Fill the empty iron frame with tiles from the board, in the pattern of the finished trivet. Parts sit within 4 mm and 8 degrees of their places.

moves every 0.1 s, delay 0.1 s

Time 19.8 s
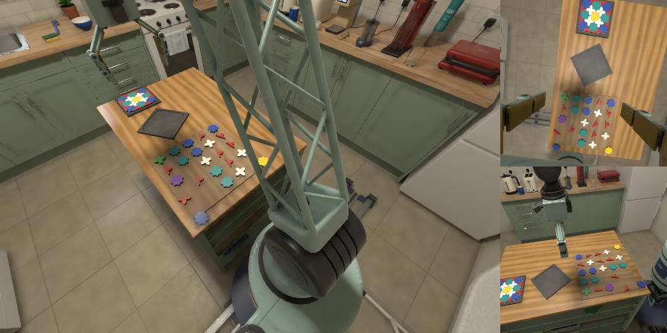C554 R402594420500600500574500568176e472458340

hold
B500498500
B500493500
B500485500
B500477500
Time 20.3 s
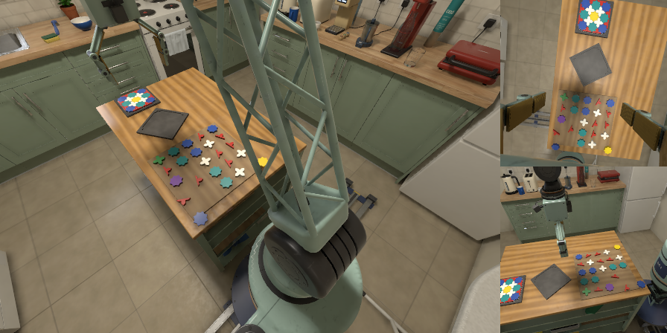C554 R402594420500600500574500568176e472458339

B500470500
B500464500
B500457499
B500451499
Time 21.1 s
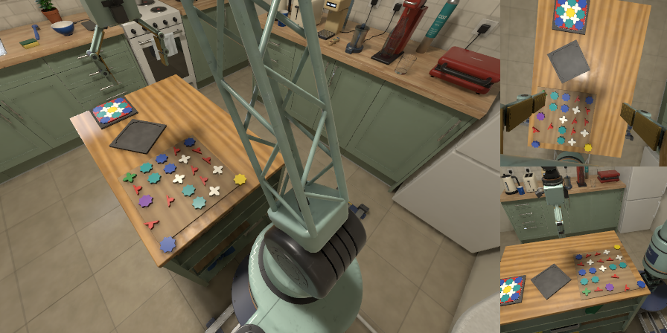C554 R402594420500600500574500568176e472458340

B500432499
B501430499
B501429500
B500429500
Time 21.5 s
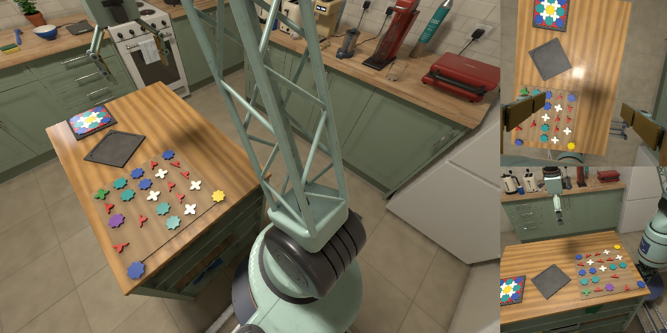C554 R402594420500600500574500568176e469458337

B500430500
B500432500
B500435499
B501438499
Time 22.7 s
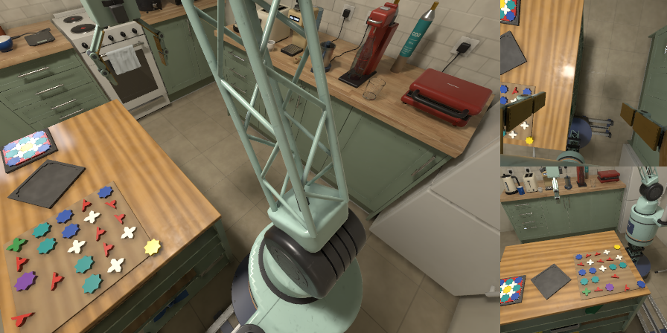C554 R402594420500600500574500568176e471458339

B501492500
hold
hold
hold
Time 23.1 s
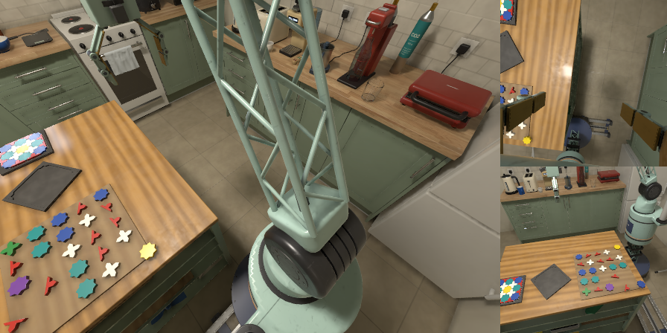C554 R402594420500600500574500568176e472458340

hold
hold
R500497500
R500491500e500491500
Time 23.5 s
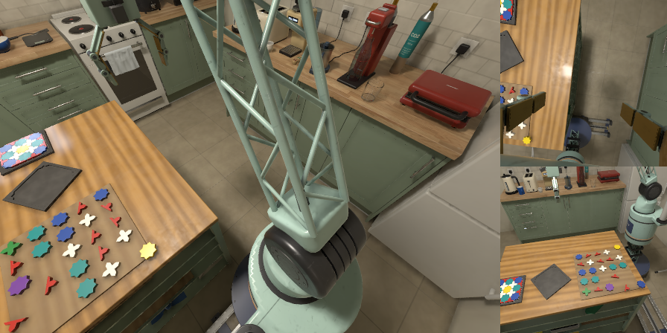C554 R402594420500600500574500568176e472458340

R500482500e500482500
R500475500e501476500
R500473500e501477499
R500475500e501478499
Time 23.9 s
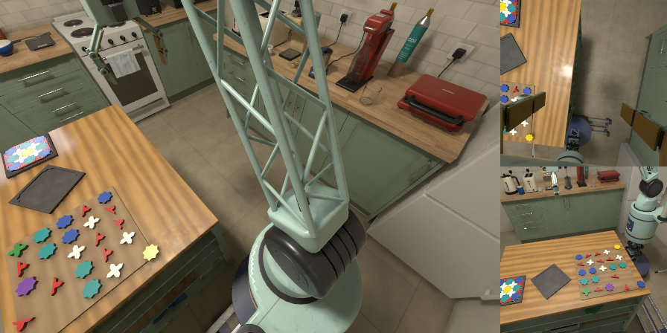C554 R402593420500600500574500568176e472459339

R500478500e500479500
R500480500e500479500
R500480500e500479501
R500478500e500479500
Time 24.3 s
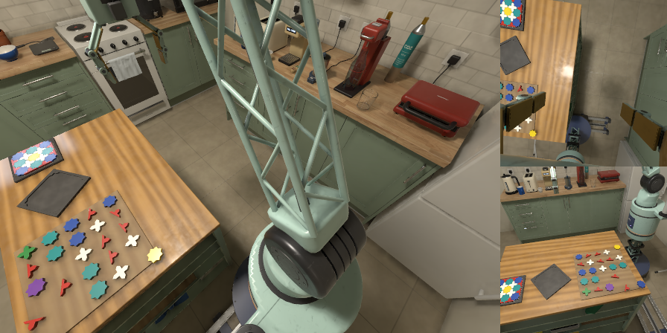C554 R402592420500600500574500568176e472458339

R500480500e500479501
R500485500e498480502
R500493500e498487502
hold
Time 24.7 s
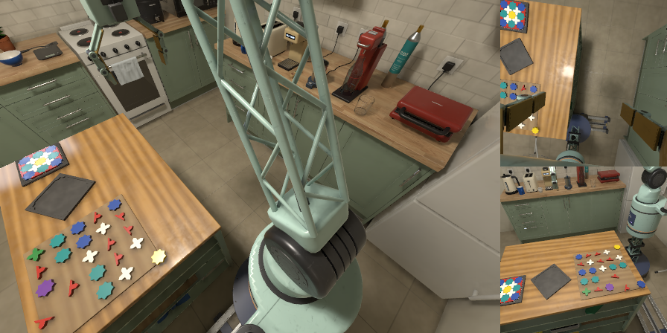C554 R402593420500600500574500568176e472459339

R500501500
hold
hold
R497504492500501500460
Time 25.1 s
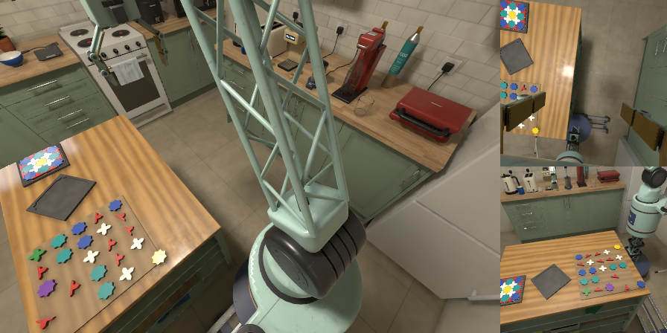C554 R402594420500600500574500568176e472458340

R494508482500502500460
R490513469500503500460
R487516459500503500500
R485520452500503500460
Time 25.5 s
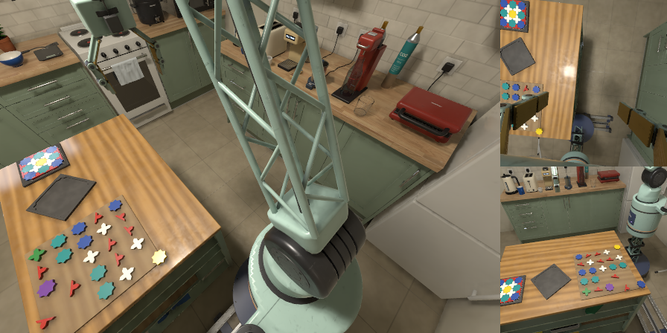C554 R399598411500600500576500565159e471457337

R484520449500503500460
R484521449499503501460
R484521449499503501460
R484522449499503500460
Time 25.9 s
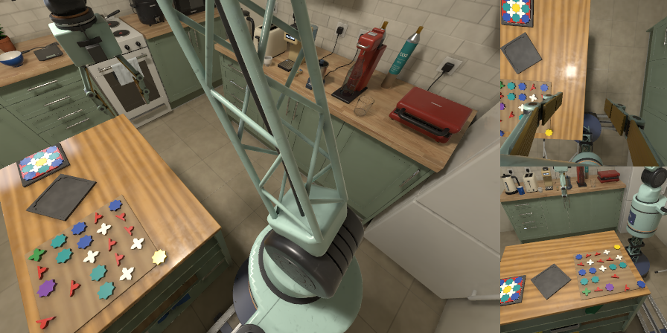C554 R391608387500600501579499561094e466455325

R484522449498504500460
R484524449498504501460
R485524450498503501471
R485524450498503501500
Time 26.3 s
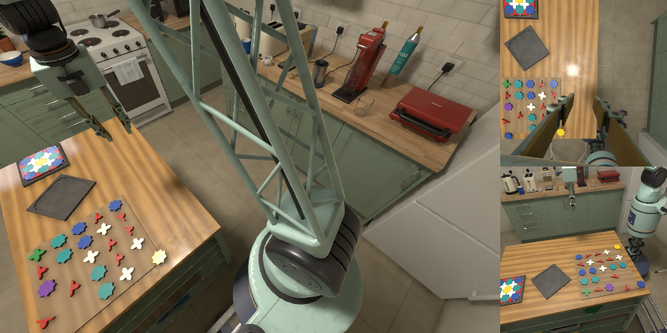C554 R385617369501600501582499557044e461455320

R484526451498503501500
R484528451498504501500
R484529452499504501500
R485530453499503501500
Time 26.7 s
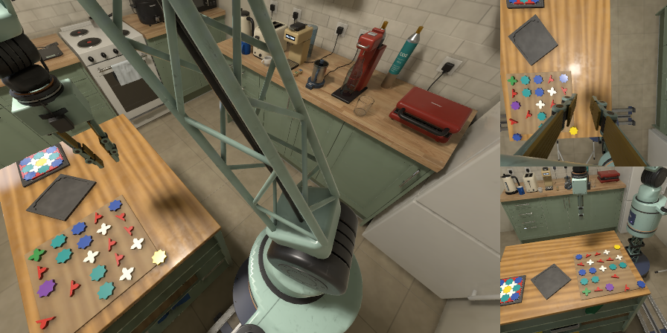C554 R379628348501600501585499553036e453457313

R486531454498503501500
R486533455498503501500
R485535457498504501500
R486538458498504501500
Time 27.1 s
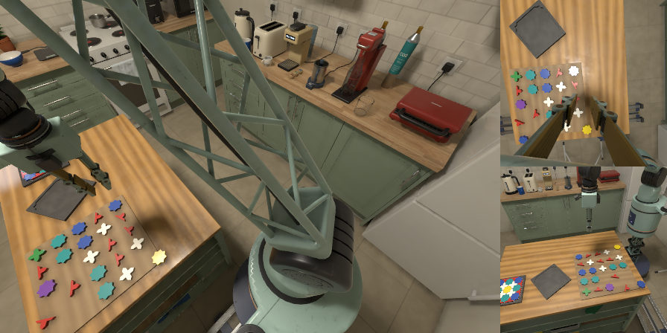C554 R373641329501600502587499549036e442462306

R487540460498503501500
R488543463499503501500
R489546466499503501500
R490549471499504501500
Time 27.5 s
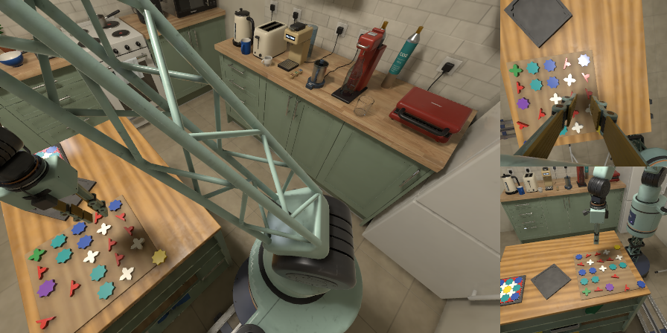C554 R367658312501600502590498544036e427471299

R492550476498504501500
R494547482498503501500
R496543488499503502500
R497536493499503502500
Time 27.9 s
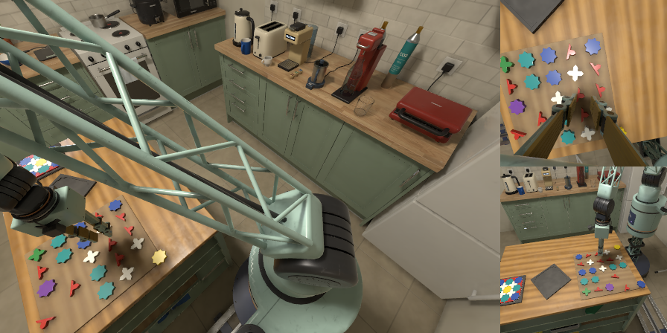C554 R364678303501600501592499540036e412484295

R499529496
R499520499499501501500
R500513500
R500506501
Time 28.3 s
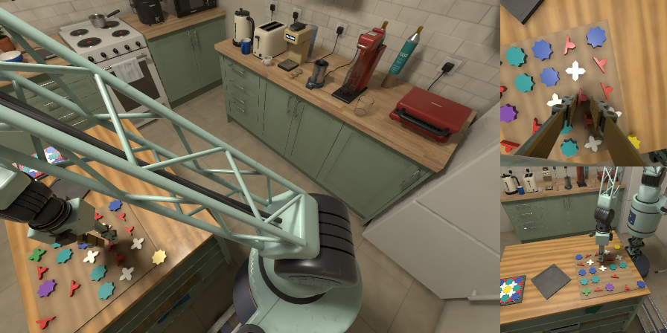C554 R364690301500600500593500537036e404493295

hold
R500500500
hold
hold
R500504500
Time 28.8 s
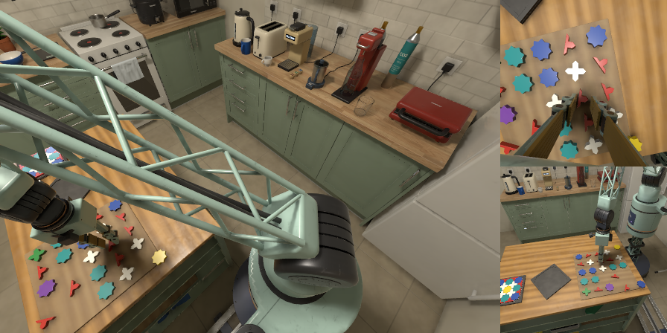C554 R364691302500600500593500537036e403495296

R500508500
R500509500
R500507500
R500504500
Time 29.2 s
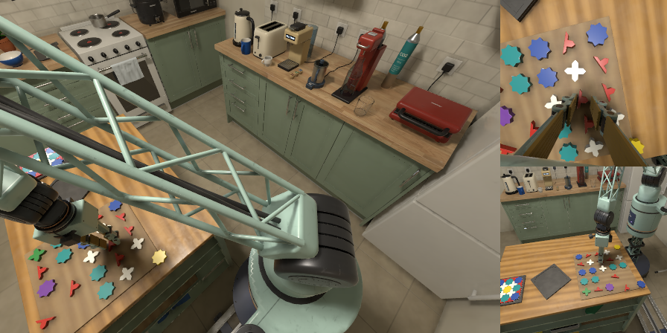C554 R364693302500600500593500537036e401497296

hold
hold
R500500500500501500480
hold
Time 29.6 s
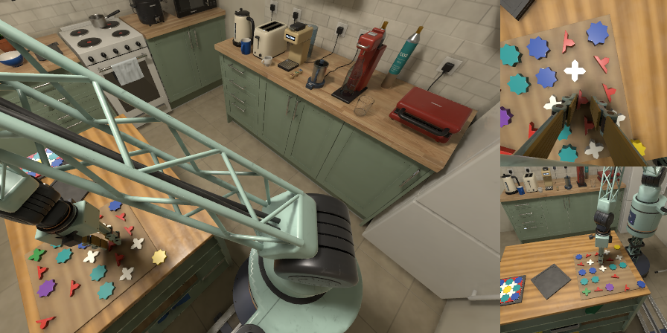C554 R364694302500600500593500537036e400497296

hold
hold
hold
hold
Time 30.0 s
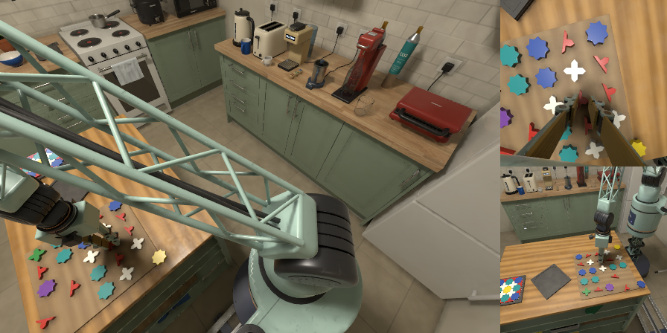C554 R364694302500600500593500536027e400498296

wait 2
R500493500
R498486501
R492484505500501500500
R483488511500504500500
R471491519500506499500
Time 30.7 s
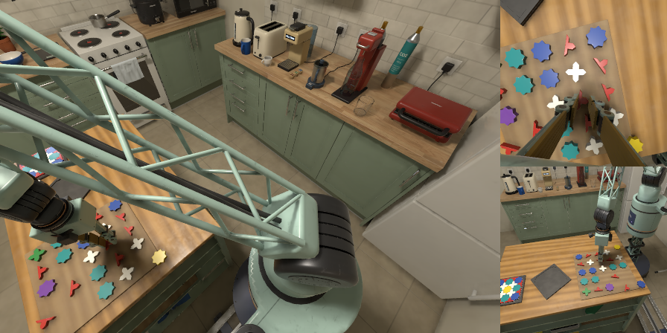C554 R362690302499600500593501536027e403494296

R462492525500507500500
R456495529500508500500
R455496531501508501500
R454497531501508502500
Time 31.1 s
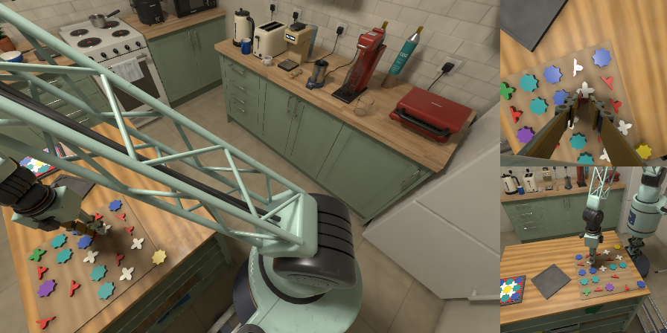C554 R348686312502600499596499526027e401498302

R454498531501508502500
R454499531501509502500
R454499531501508502500
R454499531502508503500
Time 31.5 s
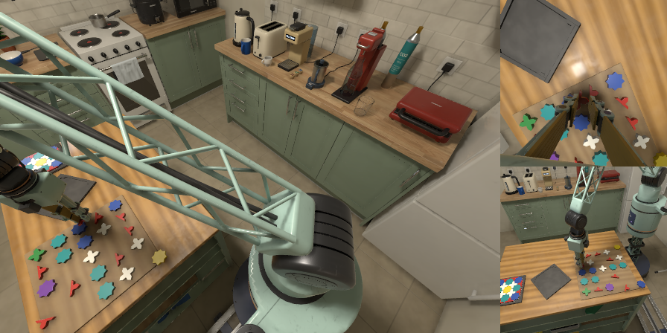C554 R329685325503600499599498514027e397507309

R454500532502508503500
R454501531501508502500
R454501530501508502500
R453502531501508502500
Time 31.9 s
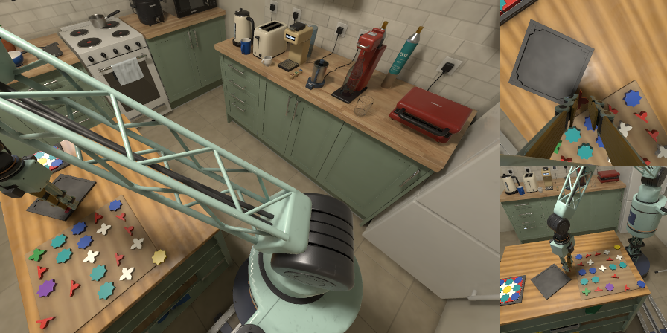C554 R310684338502600499600498503027e391519315

R454502531501508503500
R453503531501508503500
R454504530501509503500
R457504528502509503500
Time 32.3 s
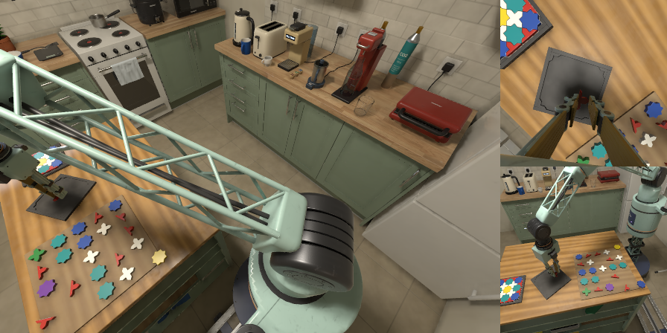C554 R288685353503600499599497489027e382543323

R461506526502508503500
R467506522502506503500
R472507518501505502500
R479506512501503502500
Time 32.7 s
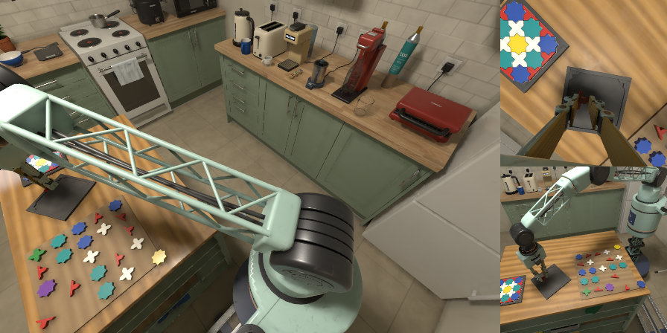C554 R275686362502600499598498480027e378559327

R485507508
R492508504
R497508501
R499506500
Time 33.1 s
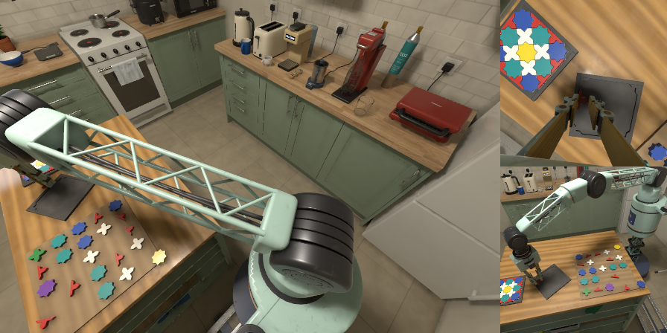C554 R269689366501600500597499477027e376573329

R500503499
hold
R500500500
hold
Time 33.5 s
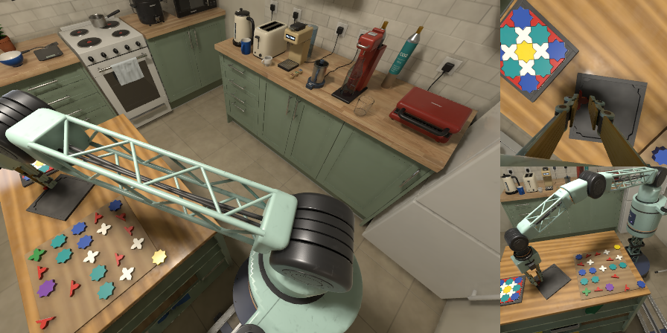C554 R269690366500600500597500477027e376573329

hold
hold
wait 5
R499501500
R499502500
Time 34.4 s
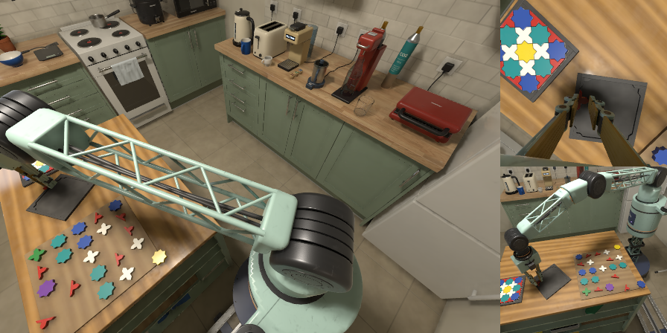C554 R269690366500600500597500477027e376573329

R500506500500500499500
R500509500
R500510500
R500506500
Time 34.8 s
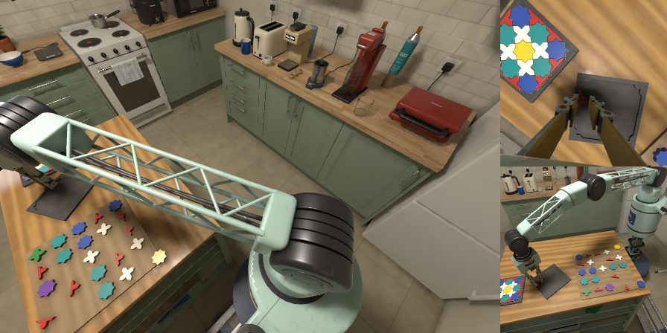C554 R268692366501600500597499477027e375577329

R500502500
hold
hold
hold
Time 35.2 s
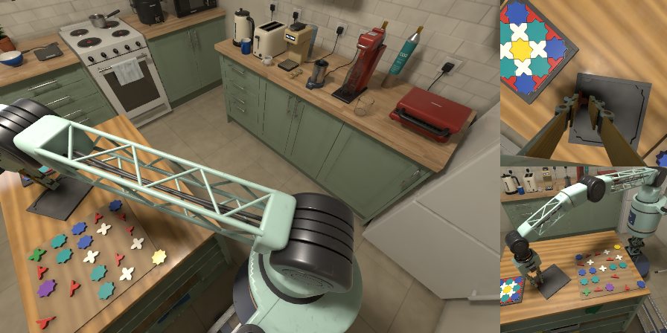C554 R268694366501600500597499477027e375578329

R500500500500500500510
R500500500500500500506
hold
hold
hold
